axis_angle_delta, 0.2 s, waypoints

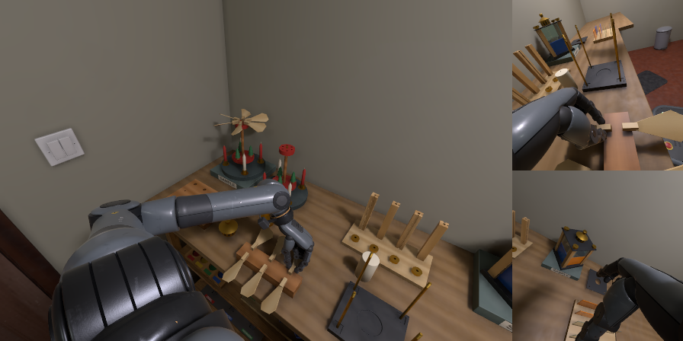R 549 -256 1149, 0 0 -100, 100 0 0, 96, tips 17 -13 122, 29 106 123, 6 107 125, -18 107 121. L 405 309 870, -29 -13 -95, -64 77 9, 0, tips 17 -36 124, 25 -59 125, 6 -44 75, -13 -40 67. Base. Head 54 36. Camera 102 71 1471, 48 65 -59, 81 -59 0

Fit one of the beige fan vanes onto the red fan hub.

right position: 0.0 0.0 0.0; thumb: 0.0 0.0 0.0
left position: 0.0 0.0 0.0; thumb: 0.1 -0.4 -0.2; index: 0.0 0.4 -0.2; middle: 0.0 0.0 -0.1; ring: 0.0 0.0 -0.1
base: 0.0 0.0 0.0
head: -0.1 0.0
